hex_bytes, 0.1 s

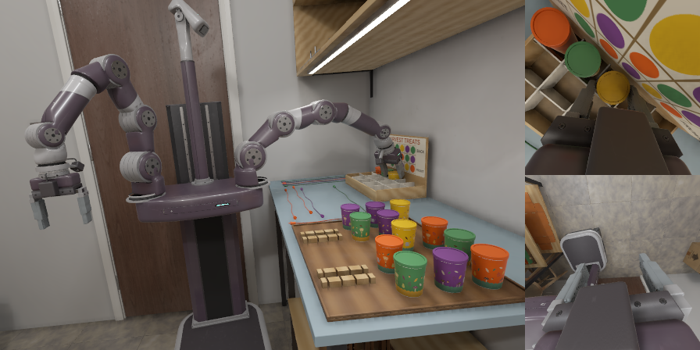R -540 217 677, 0 100 0, -99 0 -17, 94. L 555 275 1165, 38 88 28, 59 0 -81, 60. Base. Camera 347, -2 20 98, 100 8 0

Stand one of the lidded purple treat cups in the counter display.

8008058028008008000007C48347357EB7FF8265C0800800800
